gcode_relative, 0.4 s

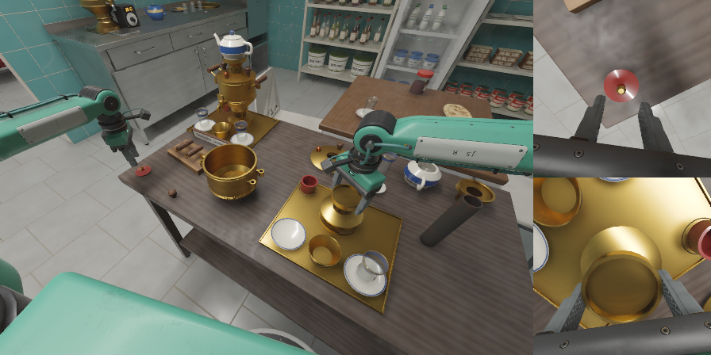R 538 -92 824, 1 0 -100, 74 68 0, 83. L 551 612 793, 0 0 -100, -83 -55 0, 40. Base. Head 15 46. Camera 133 23 1278, 67 18 -72, 26 -96 0

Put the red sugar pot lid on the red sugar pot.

T1 G91 G1 X0.0 Y-2.3 Z-0.5 A0.0 B0.0 C0.0 S69.7
T2 G91 G1 X0.5 Y-1.2 Z1.2
